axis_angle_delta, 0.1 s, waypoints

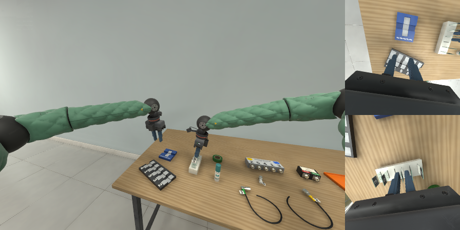R 709 -342 75, 9 12 -99, 77 -63 -1, 13. L 787 -117 172, 6 -15 -99, -73 -69 6, 31. Camera 152 -29 496, 93 -26 -26, -27 -96 0

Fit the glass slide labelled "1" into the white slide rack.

right position: 0.0 0.0 0.3; rotation: 0.08 -0.99 -0.11 0.1; gripper: 1.4
left position: 0.0 0.0 0.0; rotation: -0.08 0.57 0.82 0.2
